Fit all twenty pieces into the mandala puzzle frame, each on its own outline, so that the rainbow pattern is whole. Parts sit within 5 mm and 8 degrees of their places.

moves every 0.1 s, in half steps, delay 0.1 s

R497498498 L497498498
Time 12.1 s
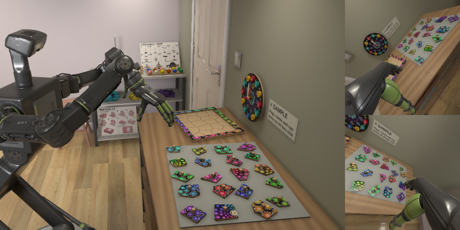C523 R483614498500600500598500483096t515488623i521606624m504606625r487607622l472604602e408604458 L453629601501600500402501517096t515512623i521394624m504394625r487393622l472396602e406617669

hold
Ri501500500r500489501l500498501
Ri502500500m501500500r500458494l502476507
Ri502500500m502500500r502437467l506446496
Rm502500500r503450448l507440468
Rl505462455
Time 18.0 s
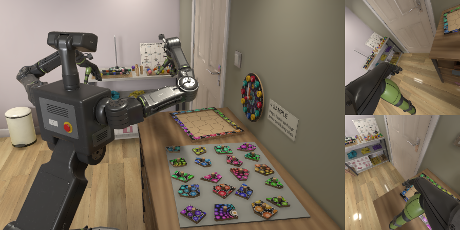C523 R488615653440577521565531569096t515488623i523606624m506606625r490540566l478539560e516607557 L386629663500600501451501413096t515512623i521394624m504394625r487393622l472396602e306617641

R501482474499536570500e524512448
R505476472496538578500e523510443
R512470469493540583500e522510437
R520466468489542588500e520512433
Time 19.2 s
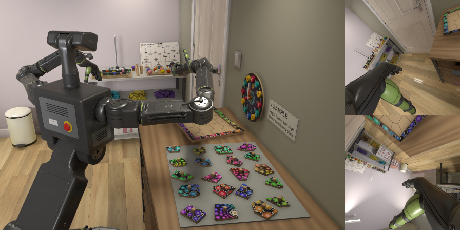C523 R510592634471459586445581520096t515488623i523606624m506606625r490540566l478539560e525613516 L386629663500600501451501413096t515512623i521394624m504394625r487393622l472396602e306617641

R592492433477532633500
R592504428479528637500
R594514422485526639500
R598524413493526642500
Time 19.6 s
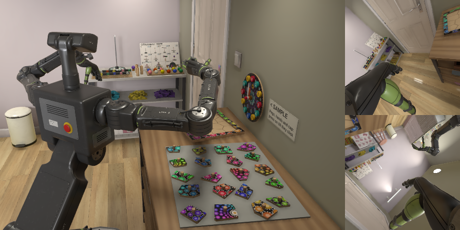C523 R532592621528478593405506530096t515488623i523606624m506606625r490540566l478539560e522617499 L386629663500600501451501413096t515512623i521394624m504394625r487393622l472396602e306618642

R601534405500528639500
R605542400504532630500
R612552393507540618500
R617566382511548603500
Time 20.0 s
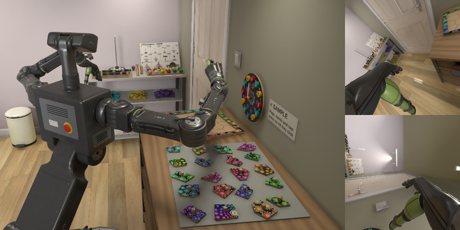C523 R555601601547524585452426547096t515488623i523606624m506606625r490540566l478539560e515618481 L386629663500600501451501413096t515512623i521394624m504394625r487393622l472396602e306618642

R619580369507554588500
R615588354500556573500
R606596340491558562500e459490454
R589598328483558552500e458492458
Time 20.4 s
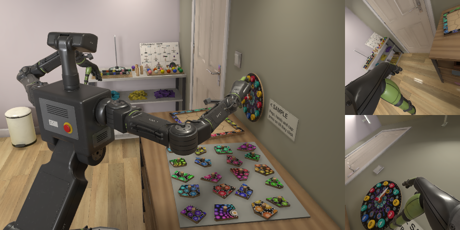C523 R584622568550558564536419546096t515488623i523606624m506606625r490540566l478539560e504617467 L386629663500600501451501413096t515512623i521394624m504394625r487393622l472396602e306617641

R569596323474552543500e463486466
R549590319470544540500e463480469
R526576325469536537500e465478473
R506564333469530534500e467478477
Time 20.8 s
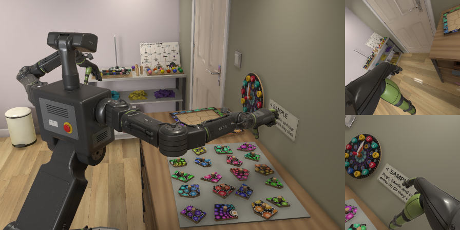C523 R598642534546580537571441539096t515488623i523606624m506606625r490540566l478539560e498615461 L386629663500600501451501413096t515512623i521394624m504394625r487393622l472396602e306617641

R490552348471524534500e474480482
R478538362475516532500e474478484
R469526378479512529500e475472487
R463516393483508527500e478476489
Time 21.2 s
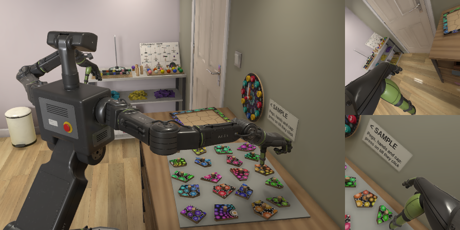C523 R596655499529595512589469534096t515488623i523606624m506606625r490540566l478539560e491610457 L386629663500600501451501413096t515512623i521394624m504394625r487393622l472396602e306617641

R461504409488504524500e480476491
R462498422493502520500e481480492
R465494436496500517500e482478495
R468490448495498514500e485480497
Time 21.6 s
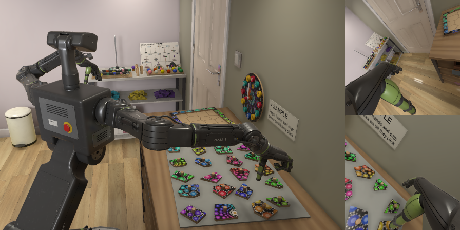C523 R588658478511599502594488532096t515488623i523606624m506606625r490540566l478539560e486605454 L386629662500600501451501413096t515512623i521394624m504394625r487393622l472396602e306617641

R471488458496498512500e490484498
R476488468499498509500e490488498
R480488476500498507500e491488499
R484490484e494492498
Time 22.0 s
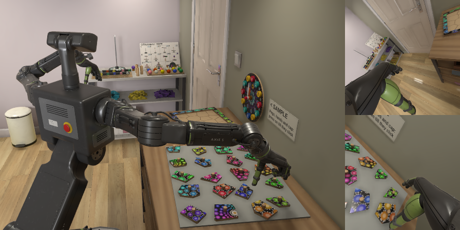C523 R582656468503600500594497534096t515488623i523606624m506606625r490540566l478539560e484602454 L386629662500600501451501413096t515512623i521394624m504394625r487393622l472396602e306617641

R490492490500500503500e496494499
R495496497499500502500
hold
hold
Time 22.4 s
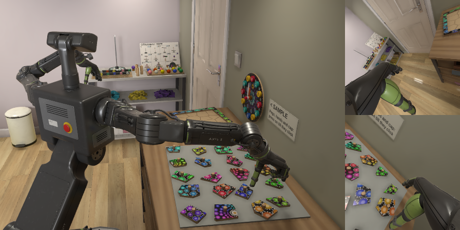C523 R579655465500600500594500534096t515488623i523606624m506606625r490540566l478539560e483600453 L386629662500600501451501413096t515512623i521394624m504394625r487393622l472396602e306617641

hold
hold
R498496503
R497494505
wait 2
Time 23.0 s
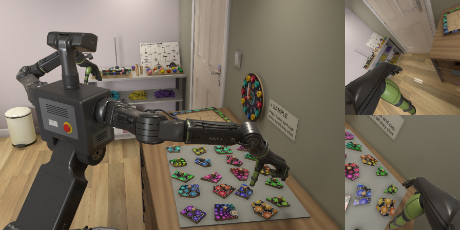C523 R579655465500600500594500535096t515488623i523606624m506606625r490540566l478539560e482600453 L386629662500600501451501413096t515512623i521394624m504394625r487393622l472396602e306617641

hold
R499508502t500510501i500486501m500489500
R499522502t500512501i500485501m500488500
R496544502t500514501i501487500m500488500
R494558501t500512500i501489500m500488500
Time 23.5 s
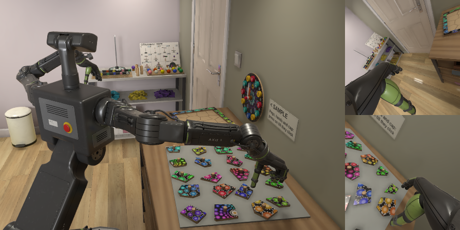C523 R579658465500600500594500534080t515498624i523592625m506596625r490540566l478539560e482602453 L386629662500600501451501413096t515512623i521394624m504394625r487393622l472396602e306617641

R494554501t500512500i500488500m500488500
R497538500t500512500i500488500m500488500
R499522502t500511500i500488500m500488500
R499510502t500510500i500488500m500488500
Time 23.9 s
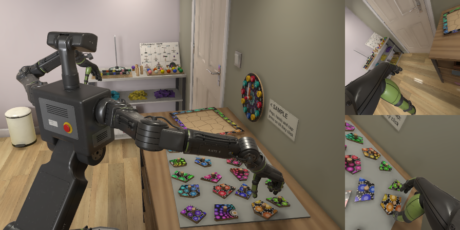C523 R578668465500600500594500534055t515511624i524579625m506583625r490540566l478539560e483605452 L386629662500600501451501413096t515512623i521394624m504394625r487393622l472396602e306617641

R498502503t500509500i500495500m500488500
Rt500509500i500495500m500495500
R499498502t500503500m500496500
Rt500504500
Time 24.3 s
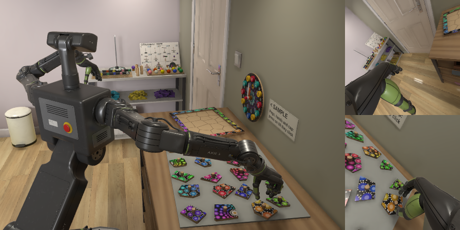C523 R578670465500600500594500535031t515523625i524569626m506569626r490540566l478539560e483606452 L386629662500600501451501413096t515512623i521394624m504394625r487393622l472396602e306617641

Rt500506499i499496499m500495499r500500499l500501499
Rt500504499i500498499m500498499
Rt500501500i500501500m501500500r499500500
Rt500498501m500502501r500500501l501500501
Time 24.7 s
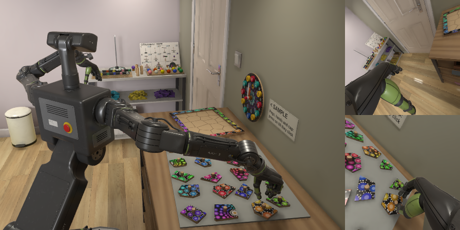C523 R578670465500600500594500534023t515528624i524566625m506566625r490540566l478540559e483606452 L386629662500600501451501413096t515512623i521394624m504394625r487393622l472396602e306617641

hold
Rt500499500
hold
R499498502
R500508500
R502522501
R502534501
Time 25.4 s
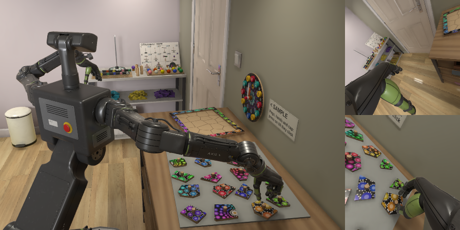C523 R578672464500600500594500534025t515527624i524567625m506567626r490540567l479539560e483607452 L386629662500600501451501413096t515512623i521394624m504394625r487393622l472396602e306617641

R500538500
R499532502
R499522502
R499510502
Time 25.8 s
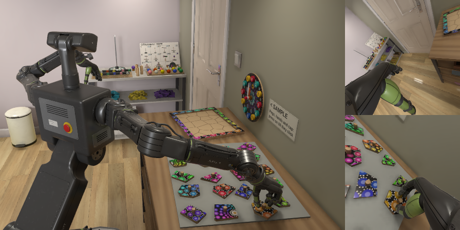C523 R579679464500600500594500535025t515527624i524567625m506567626r490540567l479539560e484610452 L386629662500600501451501413096t515512623i521394624m504394625r487393622l472396602e306617641

hold
hold
Rt500506500i500494500m500494500
Rt500511500i500490500
Rt500505500i500495500m500494499
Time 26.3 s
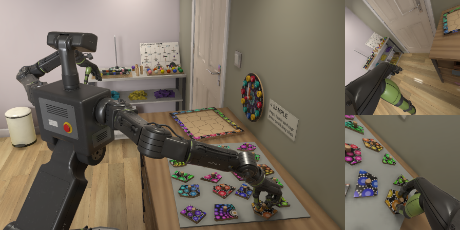C523 R579680464500600500594500534019t515530624i524564626m506564626r490540567l479539560e485611452 L386629662500600501451501413096t515512623i521394624m504394625r487393622l472396602e306617641

Rt500504500i500495500m500494500
Rt500502499i500498499m500498499r500500499l500500499
Rt500505498i499496499m500498499r500500497l500500498
R499496502l500500497
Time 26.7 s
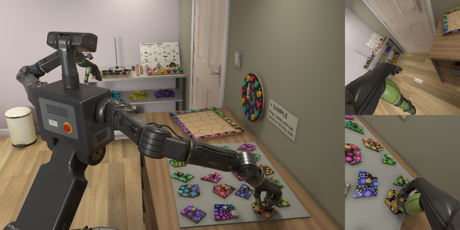C523 R579680464500600500594500534008t515536624i524557625m506559625r490540565l479539559e485611452 L386629662500600501451501413096t515512623i521394624m504394625r487393622l472396602e306617641

R499486502t500503499m500498499r500500497
R499472504t500502500i500499500r500500497l500500498
R498458513l500501498
R498452528500502500500r500501498
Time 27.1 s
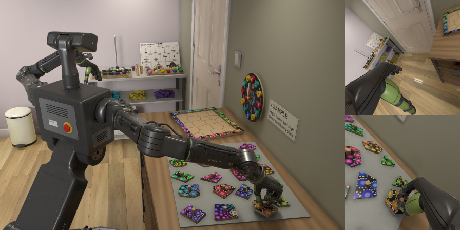C523 R579677465500600500594500534007t515536624i523557625m506559625r490540562l479540556e484610452 L386629662500600501451501413096t515512623i521394624m504394625r487393622l472396602e306617641

R498454552500504500500
R499464578500504500500e510446517
R499476605500506500500
R498486624500508500500
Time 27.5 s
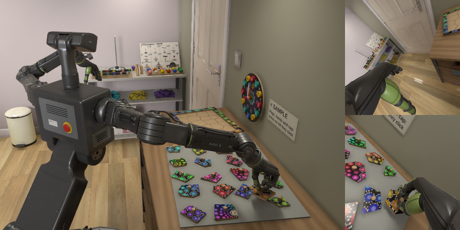C523 R578668477500600500595500532007t515536624i523557625m506559625r490541561l479540555e484601454 L386629662500600501451501413096t515512623i521394624m504394625r487393622l472396602e306617641

R497494633500508500500
R497496633500508500500t500504499i500498499l500500499
R497498633500508500500m500498500r499501499
R497498633502510501500
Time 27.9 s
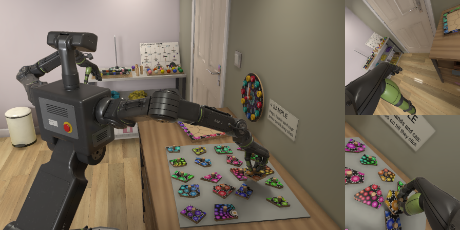C523 R578667505500600499596500527006t515536624i524556625m506559625r490541561l478541555e492588464 L386629663500600501451501413096t515512623i521394624m504394625r487393622l472396602e306617641

R497500633503510500500m500497499r500501499e552516541
R498498631501510498500r500500499
R498498631501508498500t500504499l501500499
R497498630500508500500
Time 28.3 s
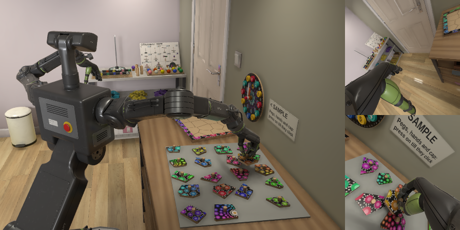C523 R577667533500600500598500520006t515536624i524555625m506559625r490542560l478540554e503590474 L386629663500600501451501413096t515512623i521394624m504394625r487393622l472396602e306617641

R496498620500508500500
R497498608501506498500
R497498601501506498500e546662567
R498498604500508500500e537660597
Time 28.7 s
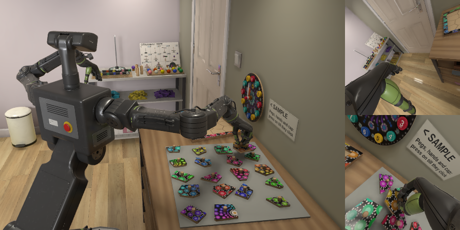C523 R577668561500600500599500514006t515537624i524556625m506559625r490541559l479541553e518621488 L386629663500600501451501413096t515512623i521394624m504394625r487393622l472396602e306617641

R495496614500508500500e527626624
R493496627500506500500
R493498632500506500500
R493498635500508497500
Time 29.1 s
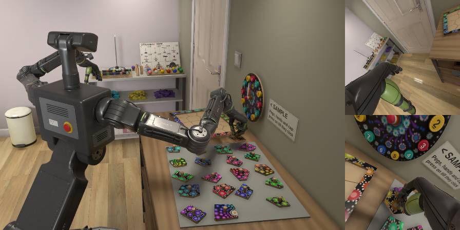C523 R576668583499600500600501509006t515537624i524556625m506559625r490541559l479541553e522639509 L386629663500600501451501413096t515512623i521394624m504394625r487393622l472396602e306617641

R494496630500508497500
R494496623501508498500
R496500613501506498500
R496504593501506498500
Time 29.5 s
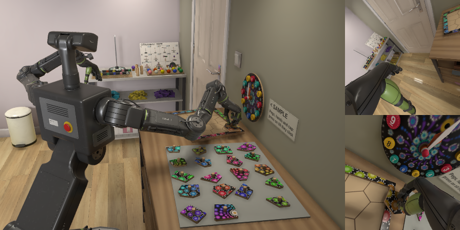C523 R575668614499600500600501503006t515537624i524556625m506559625r490541559l479541553e518641546 L386629663500600501451501413096t515512623i521394624m504394625r487393622l472396602e306617641

R496510571
R499518546501502498500
R500524527501502498500
R500526510
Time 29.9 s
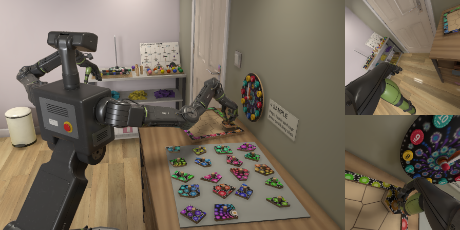C523 R575671625499600500600501500006t515537624i524556625m506559625r490541559l479541553e514639557 L386629663500600501451501413096t515512623i521394624m504394625r487393622l472396602e306617641

R500524500
R500514497
hold
hold
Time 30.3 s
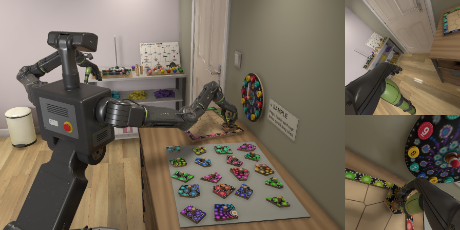C523 R575675626500600500600500500006t515537624i524556625m506559625r490541559l479541553e513640559 L386629663500600501451501413096t515512623i521394624m504394625r487393622l472396602e306617641

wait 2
R498498496
R497498493
hold
R501498496
hold
